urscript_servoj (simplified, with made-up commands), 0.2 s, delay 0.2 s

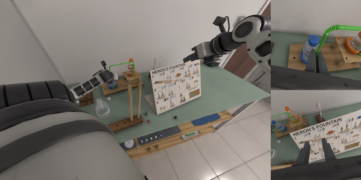R joints 83 -7 -60 55 71 -65 -8, 578 179 371, 32 64 -70, 89 -45 0, 31. L joints -21 49 20 106 6 -62 62, 390 602 153, 50 64 -58, 79 -61 0, 4. Torso joints 477. Base. Head 45 43. Camera 97 57 575, 51 51 -69, 71 -71 0
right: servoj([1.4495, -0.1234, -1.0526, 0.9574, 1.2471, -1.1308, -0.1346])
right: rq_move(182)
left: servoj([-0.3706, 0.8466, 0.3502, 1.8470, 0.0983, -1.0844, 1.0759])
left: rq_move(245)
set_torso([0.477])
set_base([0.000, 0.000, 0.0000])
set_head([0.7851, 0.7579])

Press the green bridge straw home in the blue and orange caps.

right: servoj([1.4511, -0.1261, -1.0523, 0.9524, 1.2479, -1.1310, -0.1365])
left: servoj([-0.3682, 0.8490, 0.3505, 1.8416, 0.1101, -1.0887, 1.0696])
left: rq_move(254)
set_base([0.000, 0.000, 0.0001])
set_head([0.7827, 0.7585])
